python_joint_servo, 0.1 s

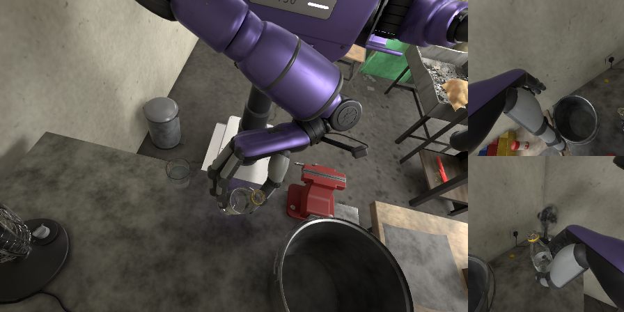R joints 113 -8 -115 97 -103 116 5, 725 -19 204, 59 -16 -79, 13 -95 29, 52, tips 27 42 218, 37 118 219, 7 121 219, -22 113 213, -48 116 191. L joints 117 33 -73 85 78 -99 50, 815 244 565, 0 0 -100, -100 0 0, 168, tips 26 19 216, 37 -182 218, 7 -183 219, -22 -184 213, -49 -181 180. Torso joints 497. Camera 968 -45 773, -55 -2 -83, -21 97 12
right.servo_j([1.977, -0.146, -2.005, 1.684, -1.798, 2.023, 0.095])
right.gripper.move(0.052)
right.move_thumb(0.027, 0.042, 0.218)
right.move_index(0.037, 0.118, 0.219)
right.move_middle(0.007, 0.121, 0.219)
right.move_ring(-0.022, 0.113, 0.213)
right.move_little(-0.048, 0.116, 0.191)
left.servo_j([2.036, 0.572, -1.277, 1.486, 1.360, -1.724, 0.870])
left.gripper.move(0.168)
left.move_thumb(0.026, 0.019, 0.216)
left.move_index(0.037, -0.182, 0.218)
left.move_middle(0.007, -0.183, 0.219)
left.move_ring(-0.022, -0.184, 0.213)
left.move_little(-0.049, -0.181, 0.180)
torso.move(0.497)

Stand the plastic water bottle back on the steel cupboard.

right.servo_j([1.906, -0.123, -1.998, 1.712, -1.829, 2.032, 0.269])
right.gripper.move(0.037)
right.move_thumb(0.028, 0.067, 0.212)
right.move_index(0.036, 0.105, 0.216)
right.move_middle(0.007, 0.113, 0.217)
right.move_ring(-0.022, 0.112, 0.213)
left.servo_j([2.035, 0.571, -1.277, 1.486, 1.360, -1.724, 0.870])
torso.move(0.498)
